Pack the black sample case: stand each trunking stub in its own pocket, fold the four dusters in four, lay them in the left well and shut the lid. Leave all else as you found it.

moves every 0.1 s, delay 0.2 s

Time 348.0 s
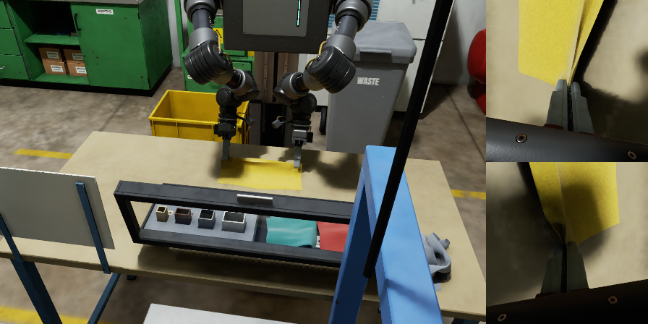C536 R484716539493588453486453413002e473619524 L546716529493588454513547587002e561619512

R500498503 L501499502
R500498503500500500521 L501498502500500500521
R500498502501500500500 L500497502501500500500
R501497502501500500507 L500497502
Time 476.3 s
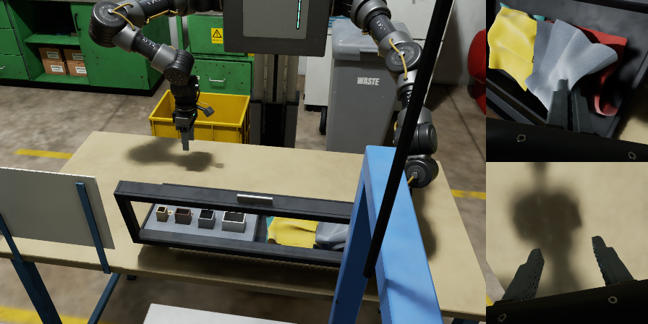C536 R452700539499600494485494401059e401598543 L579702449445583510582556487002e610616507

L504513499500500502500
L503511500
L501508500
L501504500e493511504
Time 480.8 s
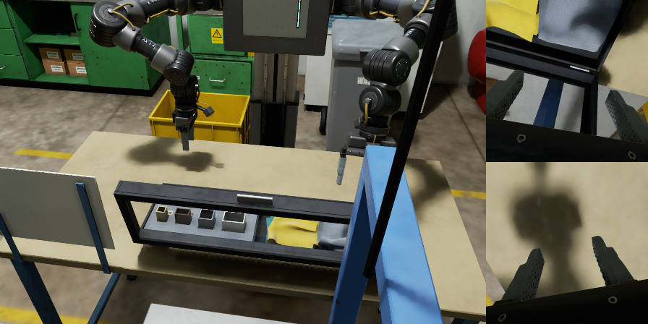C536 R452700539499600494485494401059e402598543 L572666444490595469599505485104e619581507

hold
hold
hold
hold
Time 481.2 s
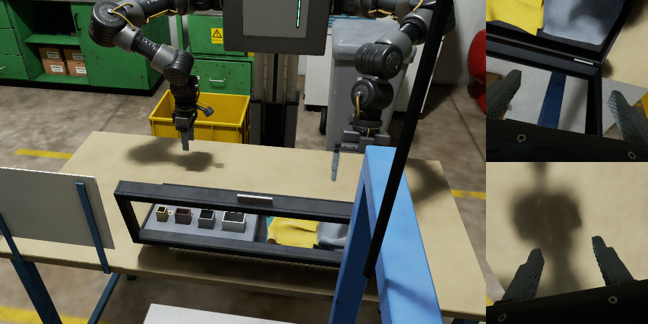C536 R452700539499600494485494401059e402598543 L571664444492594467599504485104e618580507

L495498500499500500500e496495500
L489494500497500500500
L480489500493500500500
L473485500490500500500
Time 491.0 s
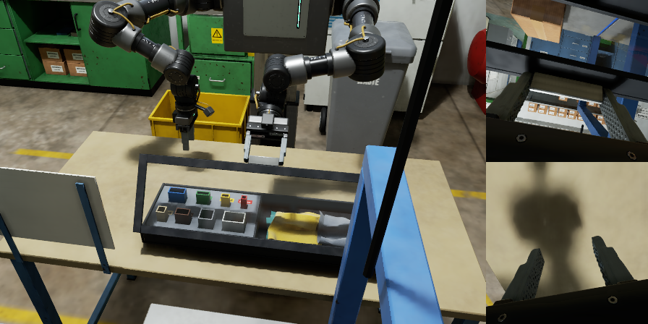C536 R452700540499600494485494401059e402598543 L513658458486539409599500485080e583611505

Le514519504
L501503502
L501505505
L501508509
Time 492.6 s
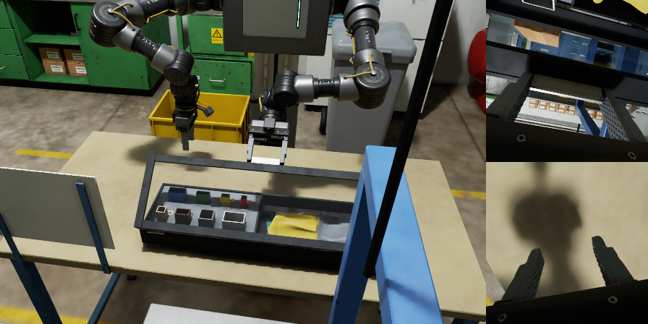C536 R452700540499600494485494401059e402598543 L515671473486535408599500485080e589632511

L502518510
L501517509
L502518509
L501518508500500500500
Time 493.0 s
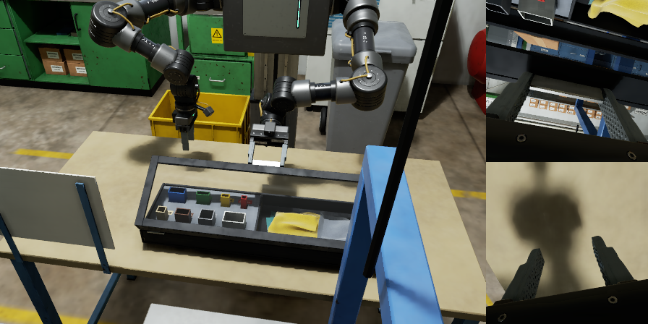C536 R452700540499600494485494401059e402598543 L516677477485534407599500485080e587633512

L501517508
L501517507500500500500
L501516506
L501515505500500500500
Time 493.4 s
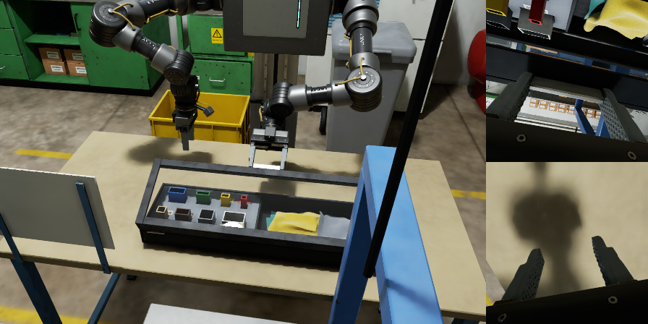C536 R452700540499600494485494401059e402598543 L516683481485534407599500485080e585635512

L501514504
L501514504
L501513503
L501512503
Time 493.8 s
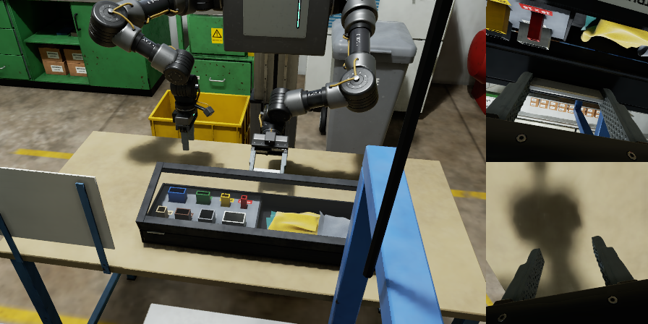C536 R452700540499600494485494401059e402598543 L517689483485533407599500485080e582635513

L501511502500500500500
L500510502
L500509502
L500508501
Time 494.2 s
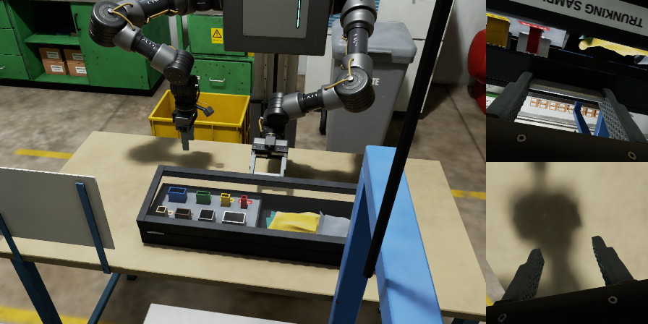C536 R452700540499600494485494401059e402598543 L517693484485532406599500485080e579636513

L500507501
L500505501
hold
hold
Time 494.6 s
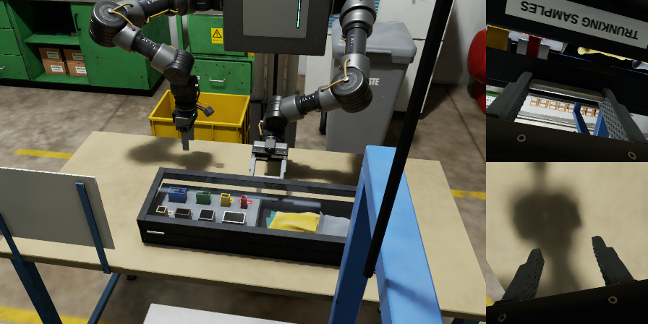C536 R452700539499600494485494401059e402598543 L517696485485532406599500485080e578636514

hold
hold
L500501500
L500502500
L500503501
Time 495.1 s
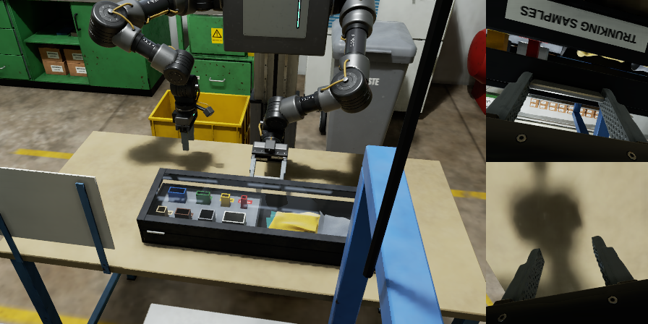C536 R452700539499600494485494401059e402598543 L517697485485532407599500485080e578636514

L500504501500500500500
L500505501
L500505501
L500505501
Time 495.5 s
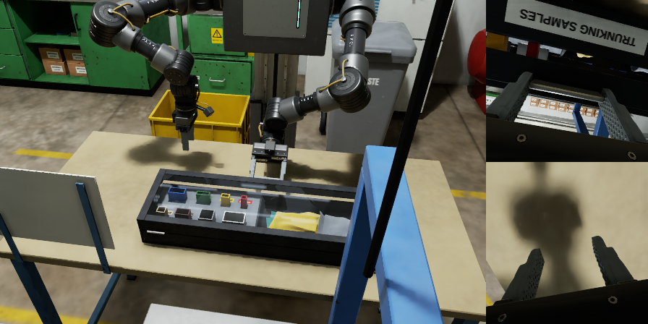C536 R452700539499600494485494401059e402598543 L517698485485531406599500485080e576636514

L500505501
L500505501
L500505501
L500504501
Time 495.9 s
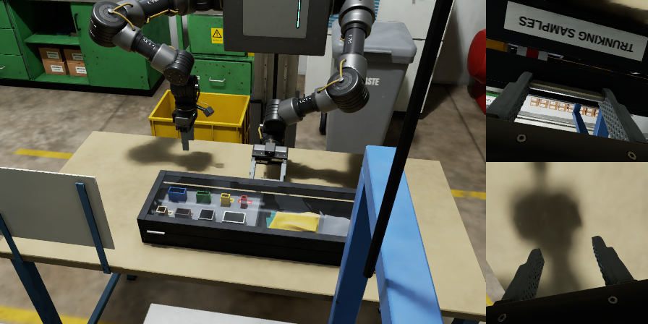C536 R452700539499600494485494401059e402598543 L517700486485531406599500485080e575636515

L500504501
L500505501
L500505501
L500506501501500500500
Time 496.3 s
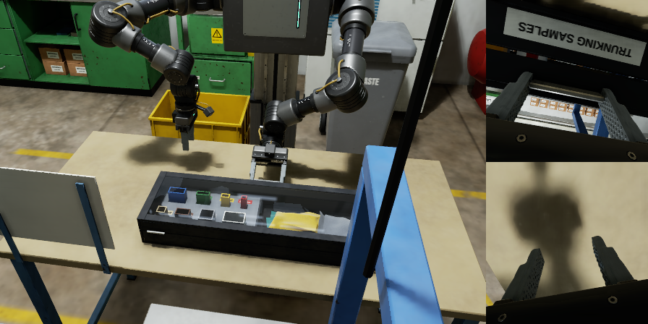C536 R452700540499600494485494401059e402598543 L517701486485531406599500485080e574637515

L500505500
L500500500500500500500
hold
hold
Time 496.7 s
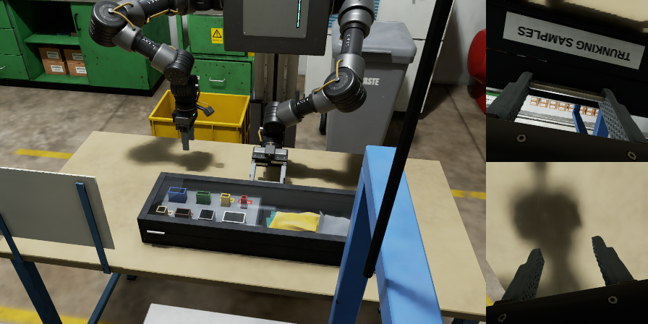C536 R452700540499600494485494401059e402598543 L517702486485531406599500485080e573637515

hold
hold
hold
hold
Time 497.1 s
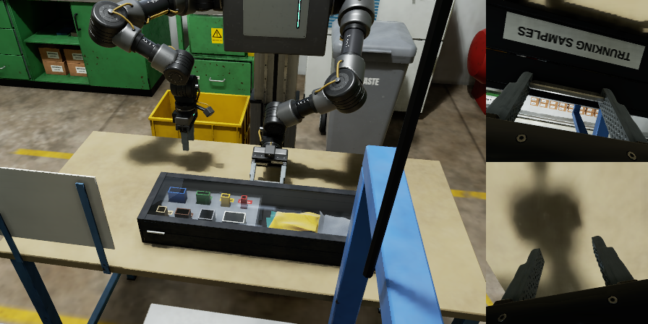C536 R452700539499600494485494401059e402598543 L517702486485531406599500485080e573637515

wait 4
L500500500500500500490
L500500500501500500500
hold
hold
L500500500501500500513
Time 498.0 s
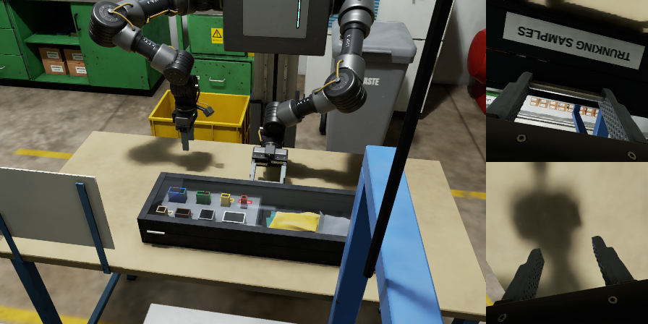C536 R452700539499600494485494401059e402598543 L517702486485531406599500485080e574637515

hold
hold
hold
hold
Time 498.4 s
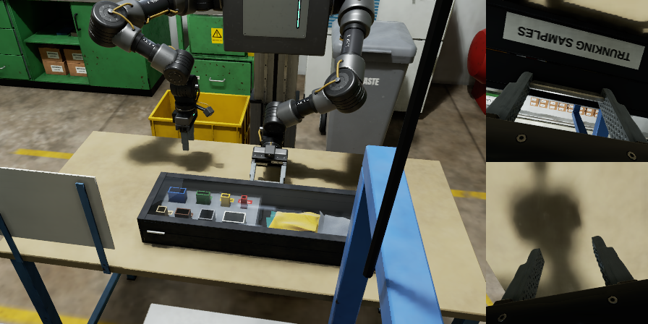C536 R452700539499600494485494401059e402598543 L517702486485531406599500485093e574637515

hold
L501500502500500500508
L501499504
L501499505
L500499504e503499499
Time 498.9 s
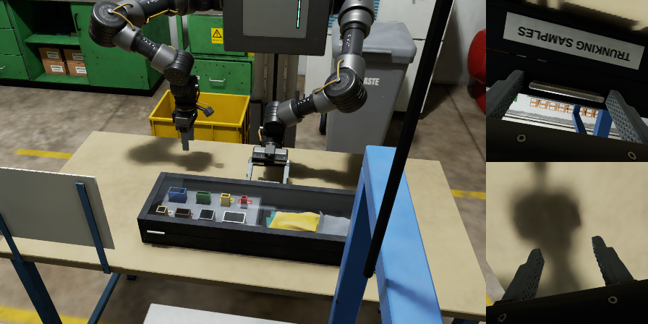C536 R452700539499600494485494401059e402598543 L517702487485532406599500485101e574637515

Le502495497
L500499500e501492496
L501499501e501493496
L502498507e504499499
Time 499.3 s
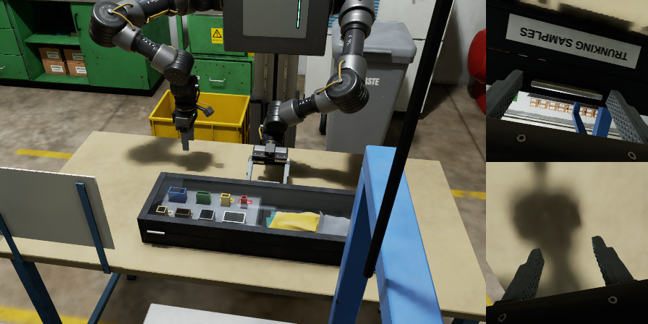C536 R452700539499600494485494401059e402598543 L517702488486532406599500485101e575636514

L502497513e506505501
L502498511e504504501
L501499505e501498499
Le498495498
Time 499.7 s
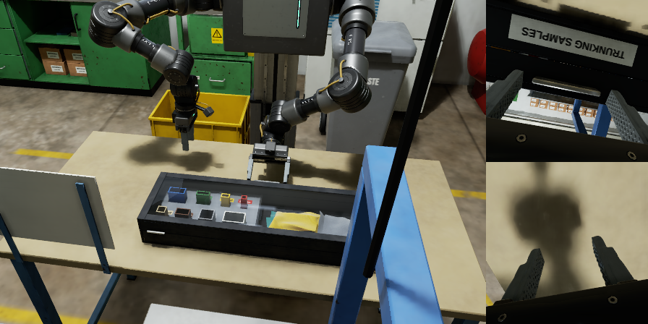C536 R452700539499600494485494401059e402598543 L518701491485532406599500485101e577637514

L500498506e500498499
L502496514e503500500
L505493519503500499500e511503500
L507488521506500499500
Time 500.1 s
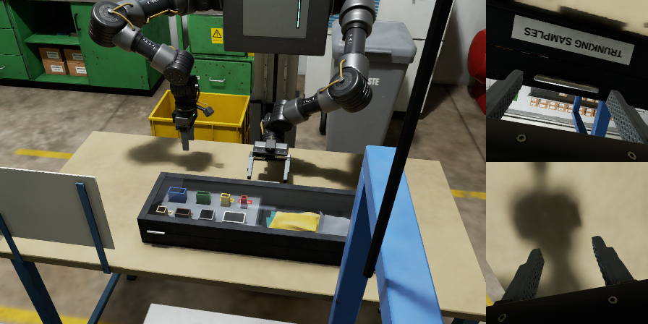C536 R452700539499600494485494401059e402598543 L518700493485532406599500485101e577636514

L508484521509500499500
L508482521511500498500
L508480520512500498500
L508480520512500498500
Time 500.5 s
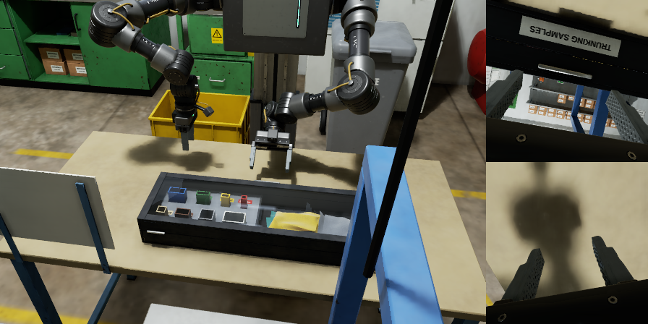C536 R452700539499600494485494401059e402598543 L521695502486541410599500485101e589641515

L508480521512500498500
L508480521512500498500e522527521
L508483517510500499500e515521518
L506487513507500499500
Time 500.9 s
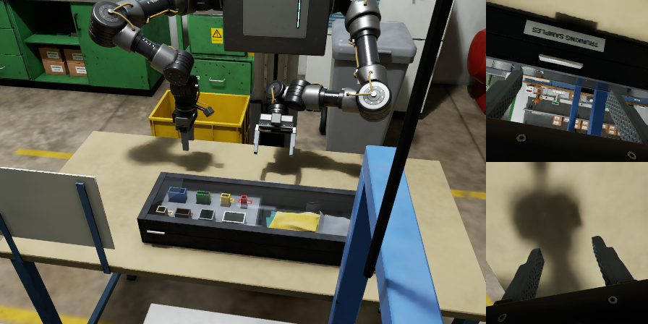C536 R452700539499600494485494401059e402598543 L524687511488557419599499485101e601653524

L503492508504500499500
hold
hold
hold
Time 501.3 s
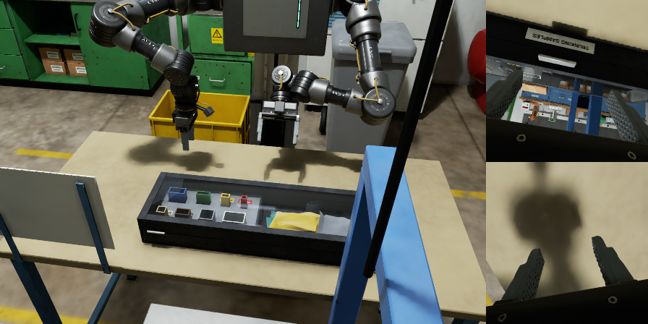C536 R452700539499600494485494401059e402598543 L526682515489565425599500485101e603657528

hold
hold
hold
hold
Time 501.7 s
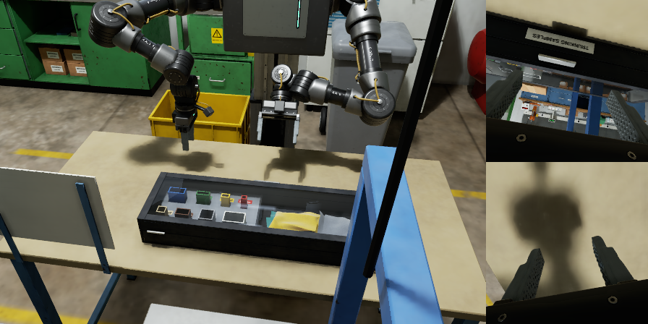C536 R452700539499600494485494401059e402598543 L526682515489565425599499485101e603657528

hold
hold
hold
hold
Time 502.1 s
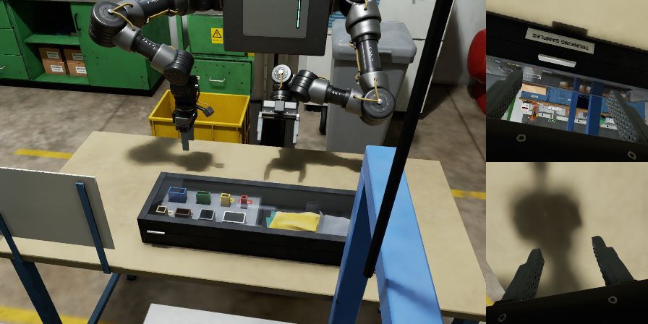C536 R452700539499600494485494401059e402598543 L526682515489565425599499485101e603657528

hold
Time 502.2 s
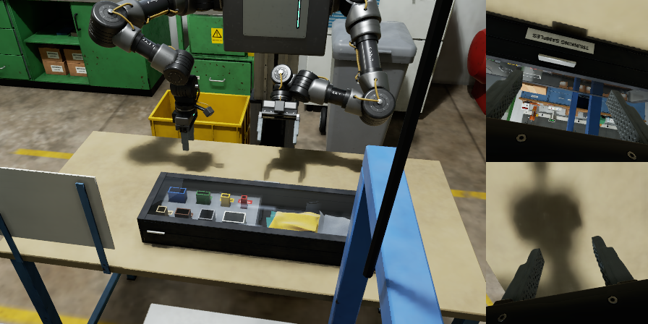C536 R452700539499600494485494401059e402598543 L526682515489565425599499485101e603657528

hold
hold
hold
hold
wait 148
done
